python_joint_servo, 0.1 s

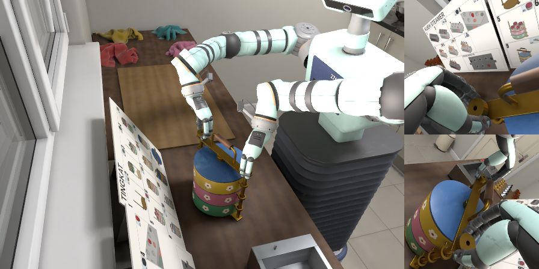R joints 96 24 -62 57 137 -88 -25, 549 70 213, 0 0 -100, -19 98 0, 22, tips 13 20 105, 18 54 106, 3 55 105. L joints 128 68 -116 122 110 -101 160, 478 247 212, 0 0 -100, -61 -80 0, 24, tips 13 -18 105, 17 -55 106, 3 -56 105. Torso joints 222. Base. Camera 777 778 796, -24 -75 -62, -96 26 5
right.servo_j([1.671, 0.414, -1.074, 1.003, 2.386, -1.543, -0.428])
right.gripper.move(0.022)
right.move_thumb(0.013, 0.020, 0.105)
right.move_index(0.018, 0.054, 0.106)
right.move_middle(0.003, 0.055, 0.105)
left.servo_j([2.231, 1.178, -2.030, 2.131, 1.922, -1.757, 2.790])
left.gripper.move(0.024)
left.move_thumb(0.013, -0.018, 0.105)
left.move_index(0.017, -0.055, 0.106)
left.move_middle(0.003, -0.056, 0.105)
torso.move(0.222)
base.move(0.000, 0.000, 0.000)

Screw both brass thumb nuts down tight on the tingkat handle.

right.servo_j([1.665, 0.463, -1.102, 1.108, 2.295, -1.425, -0.300])
right.gripper.move(0.006)
right.move_thumb(0.013, 0.035, 0.101)
right.move_index(0.017, 0.044, 0.103)
right.move_middle(0.003, 0.052, 0.104)
left.servo_j([2.198, 1.235, -1.992, 2.172, 1.831, -1.712, 2.665])
left.gripper.move(0.007)
left.move_thumb(0.013, -0.028, 0.103)
left.move_index(0.017, -0.052, 0.104)
left.move_middle(0.003, -0.052, 0.104)
